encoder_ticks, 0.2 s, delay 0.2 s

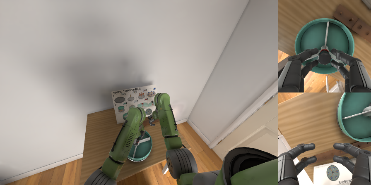R joints 6 -16 84 45 120 148 34, 500 -240 118, 0 0 -100, 17 99 0, 42, tips 19 -29 130, 18 29 131, -18 29 131, -18 -29 131. L joints -38 -10 75 50 117 152 -76, 421 -68 112, 0 0 -100, 63 -78 0, 33, tips 19 24 146, 18 -24 146, -18 -25 146, -18 25 146. Torso joints 740. Base. Camera 118 -19 750, 77 -16 -61, -20 -98 0
2114,1870,3001,2557,3410,3734,2429,42,19,-29,130,18,29,131,-18,29,131,-18,-29,131,1616,1929,2902,2613,3378,3772,1183,33,19,24,146,18,-24,146,-18,-25,146,-18,25,146,740,0,0,2048

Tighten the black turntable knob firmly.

2114,1873,2993,2565,3406,3739,2426,42,19,-29,130,18,29,131,-18,29,131,-18,-28,131,1616,1928,2905,2609,3382,3768,1755,33,18,25,146,18,-25,146,-18,-25,146,-18,25,146,741,0,0,2048
